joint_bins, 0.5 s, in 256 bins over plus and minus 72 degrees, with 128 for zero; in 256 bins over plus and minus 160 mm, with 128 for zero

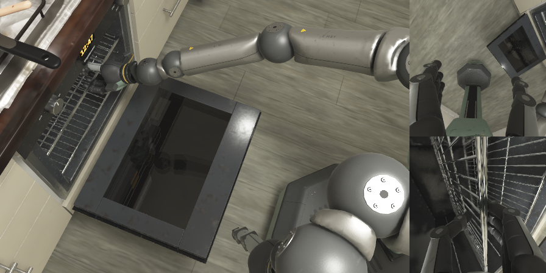R joints 33 51 -42 42 0 -17 -99, 679 -748 540, 70 -52 -49, -35 35 -87, 14, tips 0 -19 145, 23 10 147, 0 12 147, -23 12 147. L joints 143 -13 -135 60 -74 72 -119, 560 -22 999, 0 0 -100, 0 -100 0, 126, tips 0 76 145, 23 -74 147, 0 -74 147, -23 -74 147. Torso joints 482. Camera 692 -46 1578, -23 -34 -91, -91 40 8

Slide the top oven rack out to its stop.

127 129 128 129 128 127 128 0 128 151 116 128 114 121 128 115 122 128 115 122 128 128 128 128 128 128 128 255 128 128 128 128 128 128 128 128 128 128 128 128 128
